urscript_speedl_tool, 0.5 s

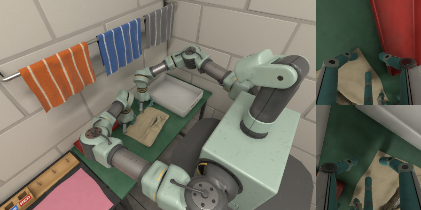R -113 779 741, -4 100 4, 77 6 -64, 58, tips 0 -37 147, 32 18 147, -32 18 147. L -207 776 593, -15 99 9, -87 -17 46, 56, tips 0 36 147, 31 -18 147, -31 -18 147. Base. Camera 1625, -2 72 70, 100 3 0

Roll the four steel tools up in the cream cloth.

speedl(in_tool([0.000, 0.000, 0.016, 0.00, 0.00, 0.00]), a=5) # right
rq_move(152) # right
set_thumb([0.000, 0.000, 0.000]) # right
set_index([0.000, 0.000, 0.000]) # right
set_middle([0.000, 0.000, 0.000]) # right
speedl(in_tool([-0.001, -0.004, 0.016, 0.00, 0.00, 0.00]), a=5) # left
rq_move(154) # left
set_thumb([0.000, 0.000, 0.000]) # left
set_index([0.000, 0.000, 0.000]) # left
set_middle([0.000, 0.000, 0.000]) # left
set_base([0.000, 0.000, 0.000])
